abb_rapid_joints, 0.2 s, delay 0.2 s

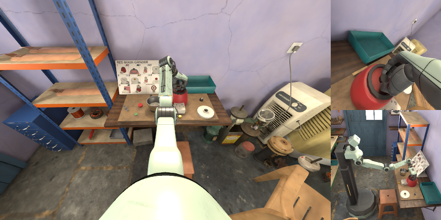R joints 0 64 54 -34 -99 55, 848 -110 152, 0 -1 -100, 40 -91 1, 25, tips 18 33 148, 31 77 150, 8 77 149, -14 50 68. Torso joints 464. Base. Head 0 46. Camera 110 0 665, 70 0 -72, 0 -100 0
MoveAbsJ [0.3,63.8,54.3,-34.2,-98.9,54.6], vmax, fine, tool0;
g_MoveTo 24.9;
Set_thumb [17.5,32.9,148.4];
Set_index [30.9,77.0,149.9];
Set_middle [8.2,77.0,149.4];
Set_ring [-13.5,50.5,68.2];
Set_torso [463.6];
Set_base [0.0,0.0,0.0];
Set_head [-0.1,46.0];

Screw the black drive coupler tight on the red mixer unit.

MoveAbsJ [-0.5,66.4,48.1,-36.7,-99.7,61.9], vmax, fine, tool0;
g_MoveTo 29.6;
Set_thumb [18.2,29.7,148.1];
Set_index [31.1,80.0,149.9];
Set_middle [8.3,80.3,149.4];
Set_ring [-13.5,49.5,69.2];
Set_head [-0.2,46.0];
